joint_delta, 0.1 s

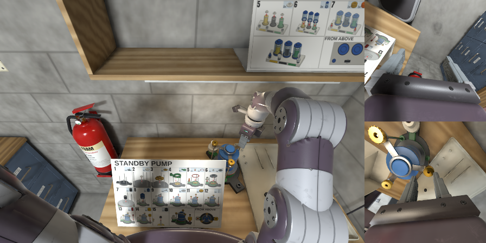R joints 11 19 22 84 1 55 121, 479 -268 211, 1 1 -100, 74 -67 0, 39. L joints 69 -11 25 134 0 32 -52, 136 387 178, 0 -1 -100, -30 95 -1, 94. Torso joints 768. Base. Camera 24 2 769, 72 1 -69, 1 -100 0

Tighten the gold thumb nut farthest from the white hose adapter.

R500473509528501492329500 L500500500500500500499500 B500500500
